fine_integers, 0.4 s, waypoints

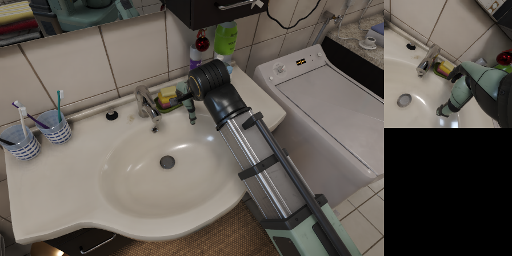R 492 457 1009, 3 -4 -100, 80 60 0, 76, tips 15 1 124, 21 92 126, 4 92 125, -13 92 122. Camera 9 323 1543, 61 15 -78, 27 -96 3
49224,45700,100853,13786,27767,-301,7595,1510,119,12448,2128,9222,12563,369,9206,12513,-1309,9218,12192

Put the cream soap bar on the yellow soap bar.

done
